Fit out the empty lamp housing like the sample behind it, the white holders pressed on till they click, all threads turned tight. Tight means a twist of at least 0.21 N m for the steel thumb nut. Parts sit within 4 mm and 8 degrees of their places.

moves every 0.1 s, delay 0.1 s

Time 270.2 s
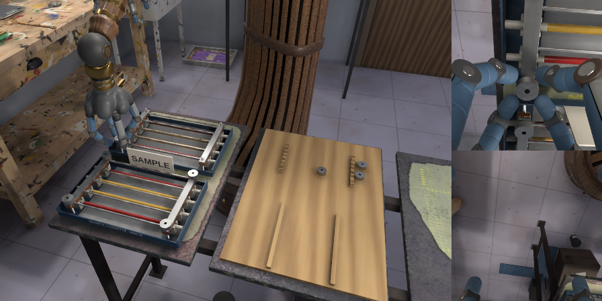C541 R396622612500600500563500423195t500390679i609500679m500609679r391500679e409565714 L419664460501600500580500560035t500527679i528500678m501473678r473500678e456539541

L502499500500453501500
L502499500500454501500e501503498
L501500500500454500500
L501499500500453500500e501503496
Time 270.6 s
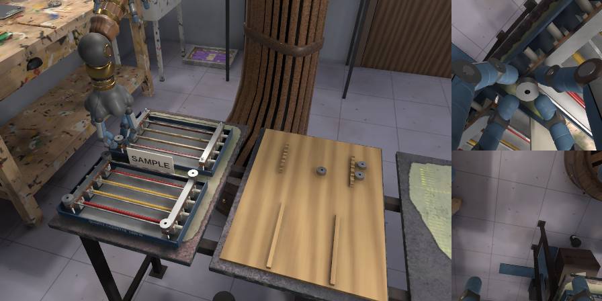C541 R396622612500600500563500423195t500390679i609500679m500609679r391500679e409565714 L420664460500600500521500598035t500527679i528500678m501473678r473500678e456540542

L502500500500453500500
L502499500500453500500e501502497
L502500501500453500500
L501498500500453500500e501502498
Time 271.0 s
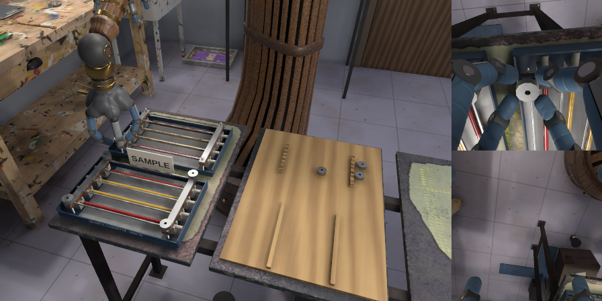C541 R396622612500600500563500423195t500390679i609500679m500609679r391500679e409564715 L420664460500600500452500588035t500527679i528500678m500473678r473500678e456540542

L501499500500453500500
L501499499499453500500e501502497
L502500500499453500500
L501499500500453501500e501502498
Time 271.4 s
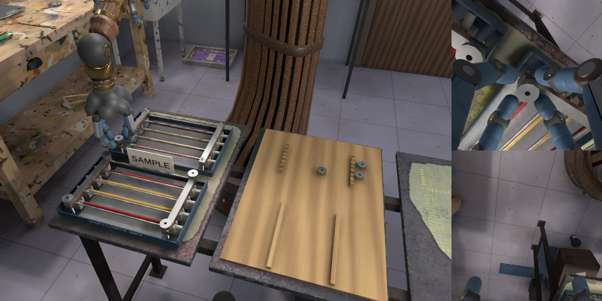C541 R396622612500600500563500423195t500390679i609500679m500609679r391500679e409564714 L419664460500600500403500526035t500527679i528500678m500473678r473500678e456541542

L502499500500453501500
L502498499500453500500e501502497
L502500500500453500500
L501499500500454500500t500499500i499500500m500501500r501500500e501502497
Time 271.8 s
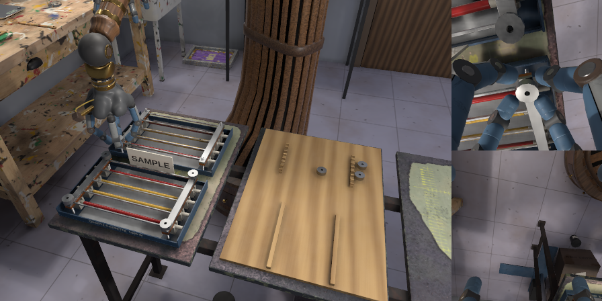C541 R396622612500600500563500423195t500390679i609500679m500609679r391500679e409564715 L420664460500600500407500464035t500527679i528500678m500473678r473500678e456541542

L501499501500459500500t500495500i496500500m500504500r504500500
L501498500500465500500
L502500500500479500500t500495500i496500500m499504500r504500500
L502500500500492500500t500495500i496500500m499504500r504500500
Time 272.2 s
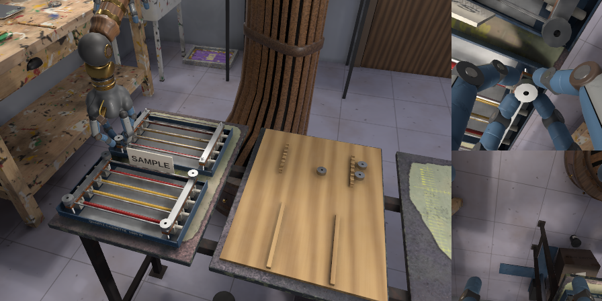C541 R396622612500600500563500423195t500390679i609500679m500609679r391500679e409564715 L420664460500600500441500419028t500523679i525500679m501476679r476500678e456541543

L501499500t500495500i496500500m499500500r504500500e501500496
Lt500501500i495500500r499500500e500499494
Lt500497499i498500499m500504499r503500499
L502500500t500493496i492500495m500512495r510500495
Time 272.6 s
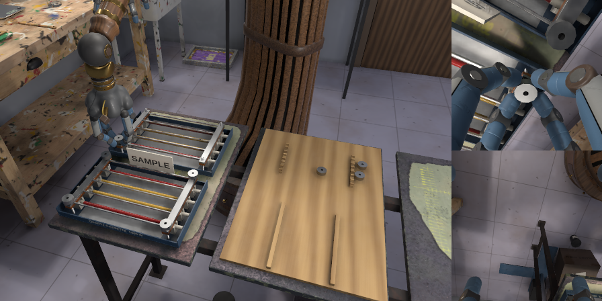C541 R396623612500600500563500423195t500390679i609500679m500609679r391500679e409565714 L420664460500600500444500417026t500521679i522500679m500476679r477500679e456541542

L501500500500501500500t500490495i488500493m500515493r514500493
L502500500500511500500
L502499500500524500500
L502499500500535500500t500491495i488500493m500515492r513499493e501502497
